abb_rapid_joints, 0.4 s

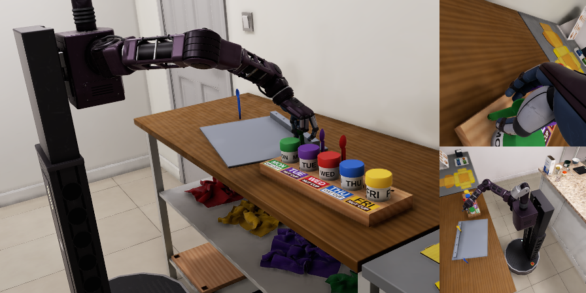R joints 104 62 -131 88 -123 67 -77, 514 -455 93, -1 -2 -100, 44 -90 1, 31, tips 12 17 105, 20 61 105, 5 61 105, -8 34 55, -18 33 50. Torso joints 703. Base. Camera -276 -1503 549, 42 84 -34, 88 -47 -9
MoveAbsJ [104.4,62.3,-130.5,87.9,-123.4,66.5,-76.8], vmax, fine, tool0;
g_MoveTo 31.2;
Set_thumb [12.0,17.1,104.6];
Set_index [19.9,60.7,105.4];
Set_middle [5.2,61.0,105.2];
Set_ring [-7.9,33.7,55.1];
Set_little [-17.6,33.1,49.7];
Set_torso [702.7];
Set_base [0.0,0.0,0.0];

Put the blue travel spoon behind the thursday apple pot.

MoveAbsJ [108.1,64.6,-129.8,90.3,-122.6,69.7,-79.5], vmax, fine, tool0;
g_MoveTo 31.4;
Set_thumb [12.1,16.6,104.7];
Set_index [19.8,60.7,105.4];
Set_middle [5.2,61.1,105.1];
Set_ring [-8.0,33.6,55.0];
Set_little [-17.9,33.1,49.5];
Set_base [0.0,-0.2,0.0];
